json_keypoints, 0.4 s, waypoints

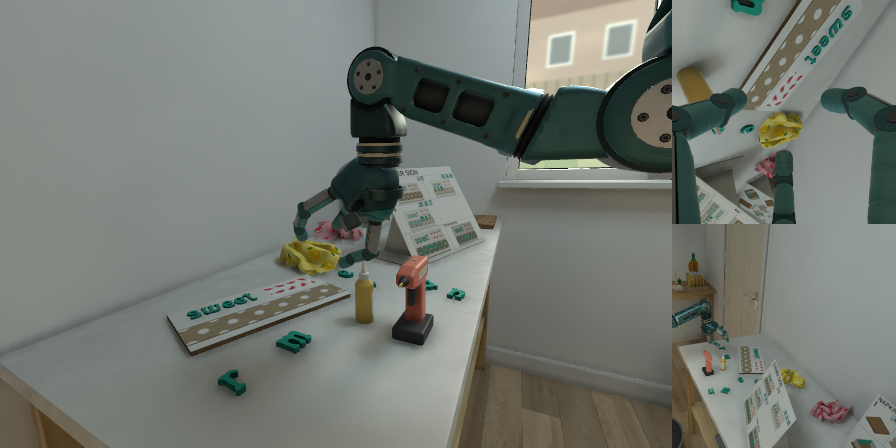R 415 320 170, 59 36 -72, 58 44 69, 72, tips 0 -44 153, 38 22 152, -39 22 153. Base. Camera -75 413 287, 96 -20 -19, -21 -98 -3
{"arm": {"points": [344.0, 277.4, 256.1, 388.8, 300.1, 137.7, 441.7, 340.5, 201.4], "thumb": [0.0, -44.3, 152.7], "index": [38.2, 22.1, 152.3], "middle": [-38.6, 22.3, 152.7]}, "base": [0.0, 0.0, 0.000]}

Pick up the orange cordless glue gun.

{"arm": {"points": [335.2, 250.3, 263.0, 375.0, 294.6, 149.1, 445.8, 283.8, 206.8], "thumb": [0.0, -44.3, 152.8], "index": [38.4, 22.4, 152.4], "middle": [-38.9, 22.3, 152.5]}, "base": [-0.3, 0.0, 0.000]}
